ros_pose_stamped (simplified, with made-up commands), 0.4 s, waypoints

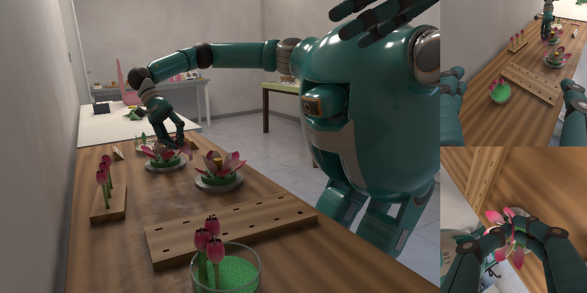R 502 -191 917, -26 59 -77, 51 -59 -63, 0, tips 0 -8 145, 12 6 147, -12 6 146. L 392 315 1175, 51 -70 -50, -84 -52 -13, 126, tips 0 75 145, 12 -74 147, -12 -74 147. Base. Camera 716 597 1159, -38 -87 -31, -91 42 -6
right_pose: {position: {x: 0.5018, y: -0.1912, z: 0.9169}, orientation: {x: -0.891, y: -0.298, z: 0.032, w: 0.340}}
right_gripper: {position: 0.0000}
right_thumb: {thumb_x: 0.0000, thumb_y: -0.0079, thumb_z: 0.1451}
right_index: {index_x: 0.0115, index_y: 0.0061, index_z: 0.1466}
right_middle: {middle_x: -0.0115, middle_y: 0.0058, middle_z: 0.1463}
left_pose: {position: {x: 0.3920, y: 0.3146, z: 1.1750}, orientation: {x: 0.740, y: -0.451, z: 0.462, w: 0.191}}
left_gripper: {position: 0.1261}
left_thumb: {thumb_x: 0.0000, thumb_y: 0.0752, thumb_z: 0.1454}
left_index: {index_x: 0.0115, index_y: -0.0741, index_z: 0.1465}
left_middle: {middle_x: -0.0115, middle_y: -0.0741, middle_z: 0.1465}
base: {forward: 0.0000, left: 0.0000, turn_left: 0.000}

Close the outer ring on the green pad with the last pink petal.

right_pose: {position: {x: 0.4622, y: -0.2129, z: 0.8863}, orientation: {x: -0.869, y: -0.368, z: 0.060, w: 0.325}}
right_thumb: {thumb_x: 0.0000, thumb_y: -0.0031, thumb_z: 0.1428}
right_index: {index_x: 0.0115, index_y: 0.0019, index_z: 0.1451}
right_middle: {middle_x: -0.0115, middle_y: 0.0029, middle_z: 0.1452}
left_pose: {position: {x: 0.3920, y: 0.3147, z: 1.1751}, orientation: {x: 0.740, y: -0.451, z: 0.461, w: 0.190}}
